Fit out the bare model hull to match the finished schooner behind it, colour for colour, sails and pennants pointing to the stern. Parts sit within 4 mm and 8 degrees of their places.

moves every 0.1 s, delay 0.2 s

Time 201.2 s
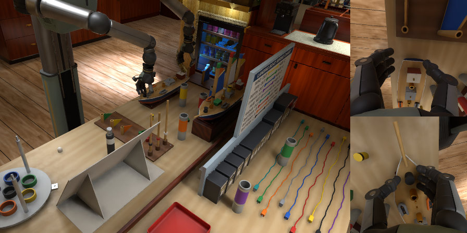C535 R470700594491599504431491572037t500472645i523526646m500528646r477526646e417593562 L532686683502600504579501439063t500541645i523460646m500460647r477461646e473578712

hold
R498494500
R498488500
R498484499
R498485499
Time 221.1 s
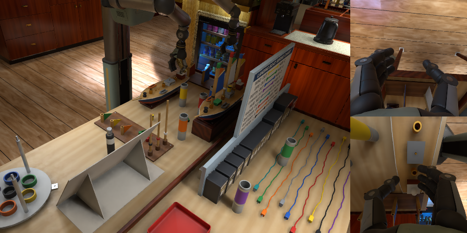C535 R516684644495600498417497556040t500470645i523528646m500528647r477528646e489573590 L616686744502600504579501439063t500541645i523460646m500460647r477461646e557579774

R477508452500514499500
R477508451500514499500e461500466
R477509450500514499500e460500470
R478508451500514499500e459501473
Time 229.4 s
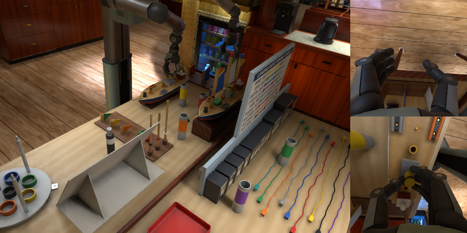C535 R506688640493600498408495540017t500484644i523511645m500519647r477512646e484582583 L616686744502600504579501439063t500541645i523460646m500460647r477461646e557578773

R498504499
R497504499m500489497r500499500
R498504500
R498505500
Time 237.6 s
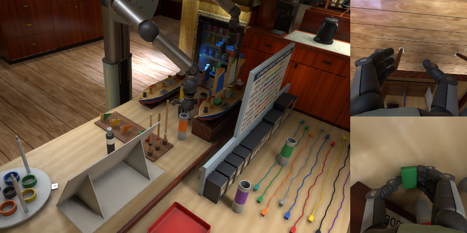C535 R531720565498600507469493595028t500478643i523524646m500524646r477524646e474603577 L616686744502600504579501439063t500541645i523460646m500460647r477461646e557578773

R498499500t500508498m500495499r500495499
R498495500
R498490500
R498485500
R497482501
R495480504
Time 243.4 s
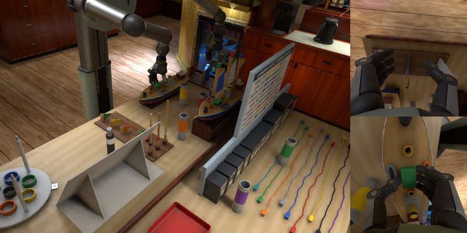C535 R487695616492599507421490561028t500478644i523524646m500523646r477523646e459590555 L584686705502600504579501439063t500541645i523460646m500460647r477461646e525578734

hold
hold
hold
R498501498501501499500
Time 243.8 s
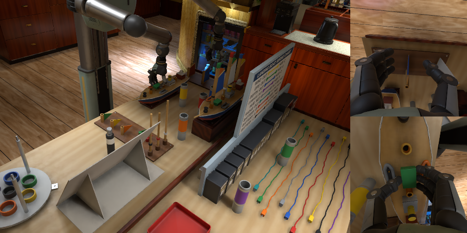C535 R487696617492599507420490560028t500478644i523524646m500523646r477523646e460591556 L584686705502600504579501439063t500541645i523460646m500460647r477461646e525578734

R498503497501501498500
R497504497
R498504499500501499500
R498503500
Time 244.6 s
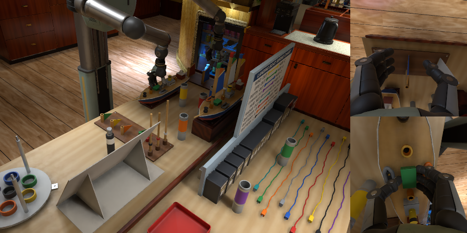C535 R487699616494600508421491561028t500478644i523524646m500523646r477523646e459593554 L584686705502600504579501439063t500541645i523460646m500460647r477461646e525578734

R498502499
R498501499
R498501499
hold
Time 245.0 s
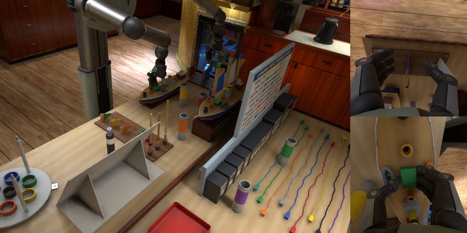C535 R487700617494600508421491561028t500478644i523523646m500523646r477523646e459593555 L584686705502600504579501439063t500541645i523460646m500460647r477461646e525578734

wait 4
R499499499
hold
R498499499
R498499499
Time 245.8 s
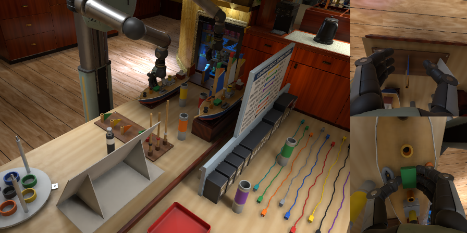C535 R487701617494600508421491561028t500478644i523523646m500523646r477523646e459594555 L584686705502600504579501439063t500541645i523460646m500460647r477461646e525578734

hold
Rt500506498i500497499m500496499r500496499
Rt500502500i500499500m500499500r500499500
Rt500499500i500501500m500501500r500501500
hold
Rt500499500i500501500m500501500r500501500
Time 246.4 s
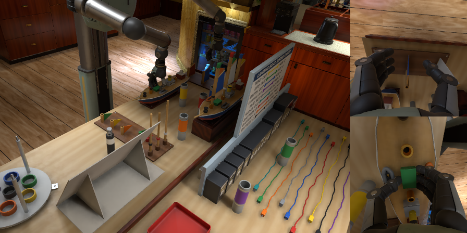C535 R487701617494600508421491561028t500477644i523524646m500523646r477523646e459594555 L584686705502600504579501439063t500541645i523460646m500460647r477461646e525578734

Rt500499500i500501500m500501500r500501500
Rt500497500i500503500m500503500r500503500
Rt500492500i500506500m500506500r500506500
Rt500490500
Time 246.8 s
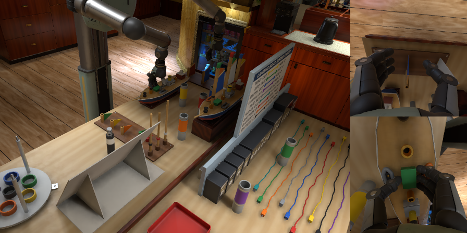C535 R487701616494600508421491561031t500476644i523525646m500525646r477525646e459594555 L584686705502600504579501439063t500541645i523460646m500460647r477461646e525578734

Rt500489501
Rt500488501r500502500
Rt500488502m500502500
R501498498t500487502m500503500r500502500
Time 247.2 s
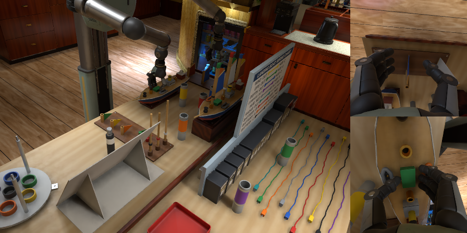C535 R487700617494600508421490561038t500473643i523530646m500529646r477529646e459594555 L584686705502600504579501439063t500541645i523460646m500460647r477461646e525578734

R501491498t500487502
R501483498t500486502
R500487498m500500501
Rt500500501m500499500
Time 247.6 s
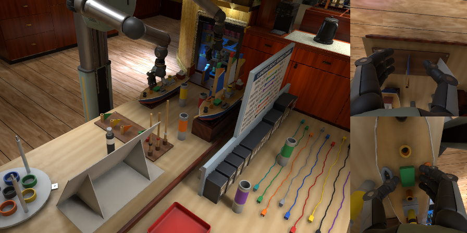C535 R487699617494600508421491561045t500468644i523531646m500531646r477531646e459593554 L584686705502600504579501439063t500541645i523460646m500460647r477461646e525578734

Rt500506499m500499500
R498498501t500508499
hold
Rt500503500i500501501
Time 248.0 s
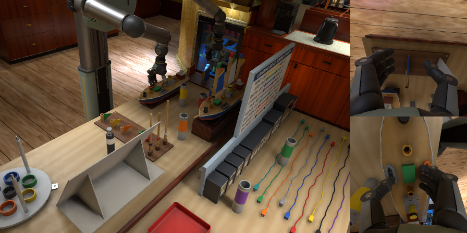C535 R487696616494600508421491561054t500460646i523531646m500531647r477531646e459591553 L584686705502600504579501439063t500541645i523460646m500460647r477461646e525578734

Rt500496502i500511503m500506502r500511502
Rt500481505i500533502m500520504r500533502
Rt500467502i500557491m500533502r500558491
Rt500467499i500553486m500536498r500555485
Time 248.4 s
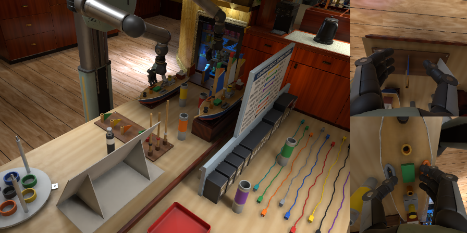C535 R487695616494600508421491561048t500466645i523533647m500532647r477533647e459591554 L584686705502600504579501439063t500541645i523460646m500460647r477461646e525578734

Rt500473496i500535485m500526496r500540482
Rt500483496i500515491
Ri500512491r500508493
Ri500508494r500504496
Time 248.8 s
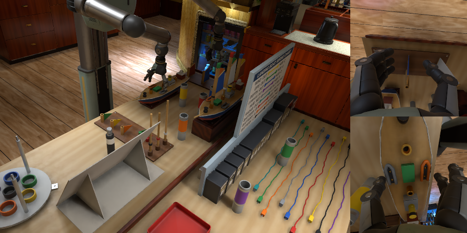C535 R487695616494600508421491561118t500433647i523591638m500569648r477594637e459591554 L584686705502600504579501439063t500541645i523460646m500460647r477461646e525578734

R499499497t500501500i500506495m500498500
R500492487500503500500t500505500m500495500
R502485474499507499500t500509500m500491500
R503479463499511499500t500511500m500490500
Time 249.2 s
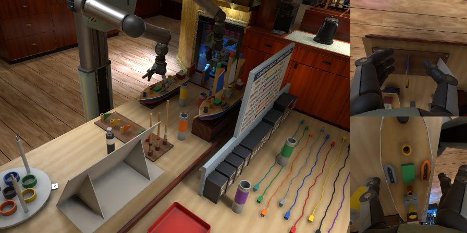C535 R487695616494600508421491561126t500425645i523602630m500574647r477598633e459590553 L584686705502600504579501439063t500541645i523460646m500460647r477461646e525578734

R504476456499513499500t500510500m500489500
R504474453499513499500t500508500m500490500
R504474453499513500500t500506500m500489500e479479476
R505474454499513500500t500506500m500489500
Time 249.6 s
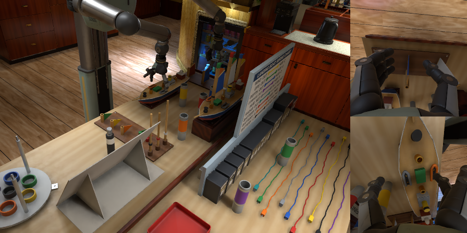C535 R489687601496600507431492572108t500436645i523603629m500562647r477598633e452585543 L584686705502600504579501439063t500541645i523460646m500460647r477461646e525578734

R505474455499513500500t500506499m500489500
R504474454499513500500t500507499m500489496e481477485
R504474454499513500500t500508499m500489491e482473487
R504474454498513499500t500508499m500489487e483477490
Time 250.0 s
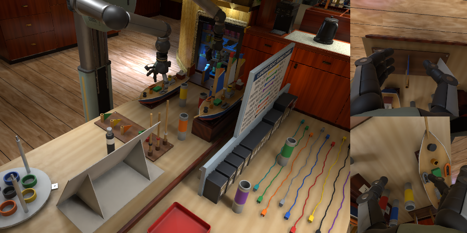C535 R492676581498600506447494584088t500443646i523603629m500549647r477598633e442576532 L584686705502600504579501439063t500541645i523460646m500460647r477461646e525578735

R504475454498513500500t500509498m500490487
R504475454499513500500t500509495m500490492e489482496
R505473453499513500500t500509492m500490496e490477498
R505473453498513500500t500509489m500490499e492482499
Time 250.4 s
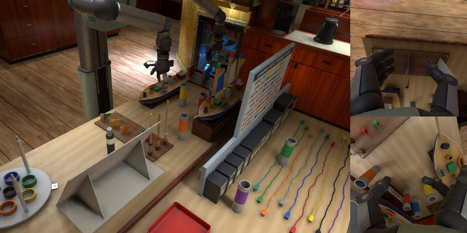C535 R495665561500600505464495593065t500452644i523603629m500534635r477598633e433566527 L584686705502600504579501439063t500541645i523460646m500460647r477461646e525578735

R505474454498513500500t500510488m500494500e495488500
R504475454498514500500t500510491m500495500e498485503
R504476453498514500500t500508495m500497500e500483505
R505478452498513500500t500507499e506488507
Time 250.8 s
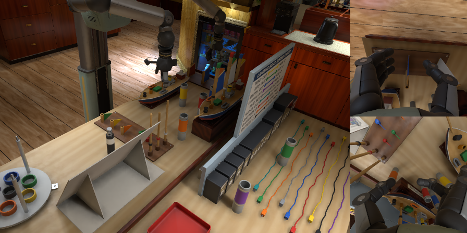C535 R498655543500600503481497598044t500463636i523603629m500524631r477598633e428558525 L584686705502600504579501439063t500541645i523460646m500460647r477461646e525578735

R505484453499512500500t500506501
R504499455499512500500t500507501
R503514460499510501500t500503500i500499501m500497499r500504497
R502524474499506500500t500501500i500499500m500499500r500504496
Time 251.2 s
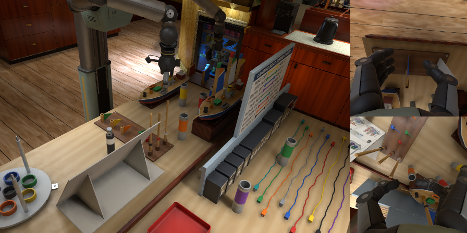C535 R501645520501600501504499600030t500473629i523603629m500521631r477598633e428553527 L584686705502600504579501439063t500541645i523460646m500460647r477461646e525578735

R500525489t500502500i500499500
R498516498499500500500t500502499i500499500m500497499r500501499
Rt500502500i500501499m500501500r500501499
R498499501
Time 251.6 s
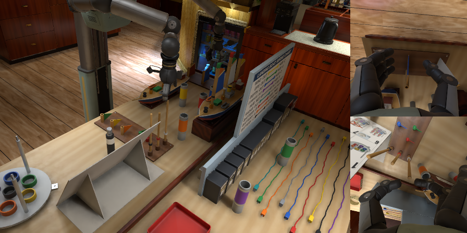C535 R503653508500600501514499599025t500476629i523601630m500519631r477601630e433560528 L584686705502600504579501439063t500541645i523460646m500460647r477461646e525578735

Rt500501500
R499501500i500500501
R502508502i500500501
R504517504
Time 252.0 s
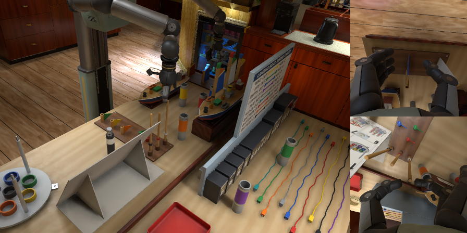C535 R503654508500600500513500599024t500478629i523602629m500519630r477602629e433560528 L584686705502600504579501439063t500541645i523460646m500460647r477461646e525578735

R502522503
R499523501
R498520500
R498514500499500499500i500500499
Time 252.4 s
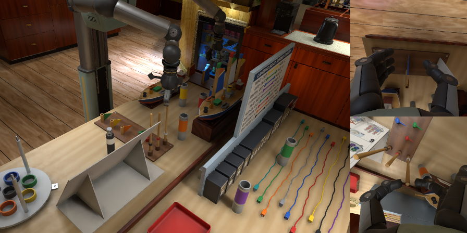C535 R504661509500600500513500599024t500478629i523602629m500520630r477602629e436564529 L584686705502600504579501439063t500541645i523460646m500460647r477461646e525578735

R498508500
Ri500501499
Ri500504496
Ri500504496
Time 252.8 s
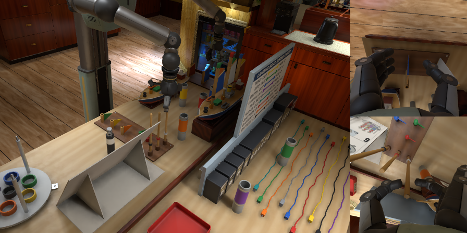C535 R504668509500600499513501599024t500478629i523600631m500520630r477602629e436568529 L584686705502600504579501439063t500541645i523460646m500460647r477461646e525578735

hold
Ri500504497
R497499500501500500500i500503497
Rt500503499i500502498m500496499r500499501
R497499500t500502500i500501499m500499500r500501500
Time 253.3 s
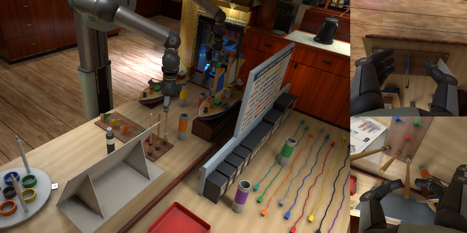C535 R504668509500600500513500599024t500478629i523601631m500520630r477602629e436568529 L584686705502600504579501439063t500541645i523460646m500460647r477461646e525578735

Rt500505500m500496500
Rm500496500
Rt500504500
Rt500503500m500495500
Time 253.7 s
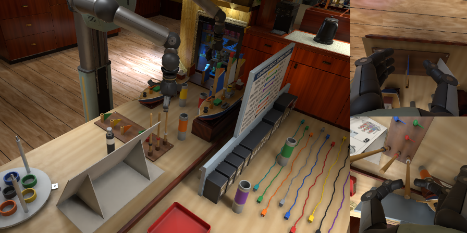C535 R504668509500600500513500599020t500480629i523603629m500518630r477603629e436568528 L584686705502600504579501439063t500541645i523460646m500460647r477461646e525578735

Rt500503500m500496501
Rt500503500m500496501
Rt500504500m500495500
Rt500504500m500495500
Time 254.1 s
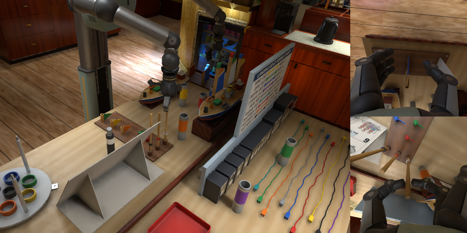C535 R504668509500600500513500599010t500484629i523603629m500512631r477601631e436568528 L584686705502600504579501439063t500541645i523460646m500460647r477461646e525578735

Rt500500499m500498499
Rt500502497i500497503m500494496r500499500
Rt500505496i500494505m500490493r500496503
Rt500507496i500494505m500489493r500493505
Ri500494505r500494504
R498494500i500494505r500496503
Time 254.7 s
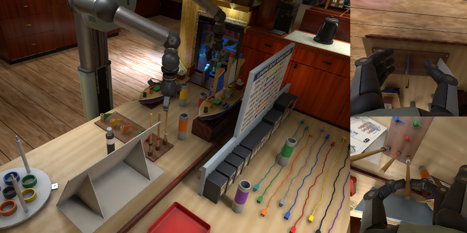C535 R504668509500600500513500599006t500486629i523602630m500509631r477599632e436568528 L584686705502600504579501439063t500541645i523460646m500460647r477461646e525578735

R497485500i500494505
R498479500i500493505r500501500
R498476500
R498481500
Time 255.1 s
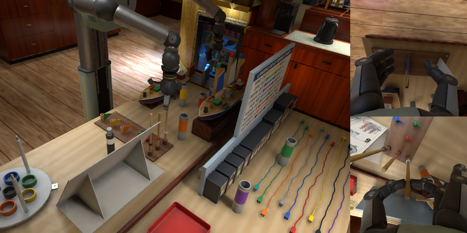C535 R504666509500600500513500599005t500486629i523595636m500509630r477588641e435567528 L584686705502600504579501439063t500541645i523460646m500460647r477461646e525578735

R498490500i500498501r500499501
Ri500498501r500497502
Ri500497502
Ri500496502r500499500
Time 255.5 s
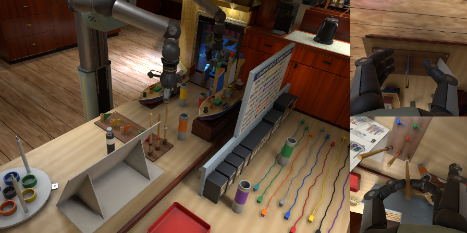C535 R504658509500600500513500599004t500487628i523589640m500509630r477589640e434563528 L584686705502600504579501439063t500541645i523460646m500460647r477461646e525578735

R498498508500498500500e503496503
R497495523501493500500i500499501r500499500
R496492538501488500500i500498501r500496502
R495491548500485500500
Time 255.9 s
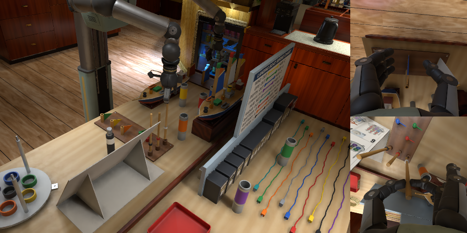C535 R504658510500600500512500599004t500487628i523584643m500509630r477586641e434562528 L584686705502600504579501439063t500541645i523460646m500460647r477461646e525578735

R495490553500483500500i500501499r500495503
R495490554501483500500i500500499r500496502
R496489554502483500500i500499500e506489507
R496490554502483500500e509490509
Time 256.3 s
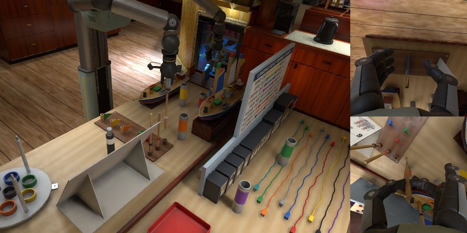C535 R502654529500600500491500600004t500487628i523583643m500509630r477583643e432557528 L584686705502600504579501439063t500541645i523460646m500460647r477461646e525578735

R496489554501483500500i500495502r500499500e511490511
R495490554501483500500e514490514
R496489554501483500500m500490495r500498500e516492515
R495489553501483500500e518494517
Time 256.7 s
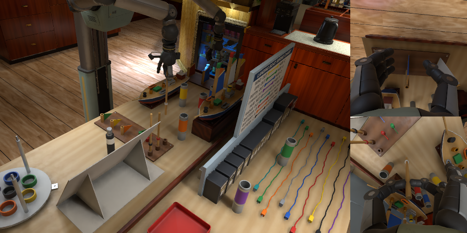C535 R501650553500600502465498594004t500487628i523581644m500509630r477579645e434552531 L584686705502600504579501439063t500541645i523460646m500460647r477461646e525578735

R495490553501482501500e519493519
R496490554501482501500e521492523
R496490555501483500500e521492525
R496489554501483500500
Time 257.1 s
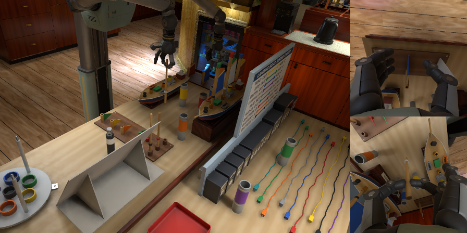C535 R499645577499600502442498581004t500487628i523578645m500509630r477577645e441548538 L584686705502600504579501439063t500541645i523460646m500460647r477461646e525578735

R495489554501483500500
R495490554501483500500
R496491553501483500500
R496492551501484501500
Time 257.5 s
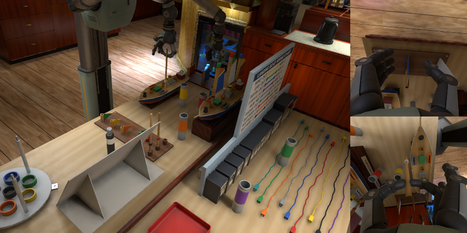C535 R498641601498600502423497564004t500487628i523578645m500509630r477577645e449544549 L584686705502600504579501439063t500541645i523460646m500460647r477461646e525578735

R496497544501486501500
R497507532501490500500e514503525
R497510519501494500500e509504516
R498505506
